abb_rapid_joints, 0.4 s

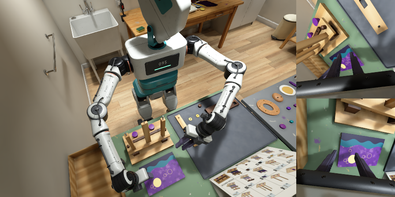R joints 89 34 -106 45 118 -77 2, 606 -294 56, -2 28 -96, -7 96 28, 66. L joints 92 16 -100 71 118 -60 20, 533 -58 123, -4 -51 -86, 45 76 -47, 30. Torso joints 328. Base. Camera 714 -244 906, -57 14 -81, 34 94 -8
T_ROB_R: MoveAbsJ [89.1,33.8,-105.8,44.9,117.6,-76.9,2.3], vmax, fine, tool0;
T_ROB_R: g_MoveTo 66.5;
T_ROB_L: MoveAbsJ [92.4,15.6,-99.5,70.5,117.7,-59.6,19.5], vmax, fine, tool0;
T_ROB_L: g_MoveTo 30.0;
Set_torso [328.5];
Set_base [0.0,0.0,0.0];

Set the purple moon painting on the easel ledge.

T_ROB_R: MoveAbsJ [89.1,33.7,-105.8,44.8,117.7,-77.0,2.2], vmax, fine, tool0;
T_ROB_L: MoveAbsJ [86.1,10.8,-100.2,55.5,123.6,-53.8,30.7], vmax, fine, tool0;
Set_torso [327.6];
Set_base [-0.1,0.0,0.0];
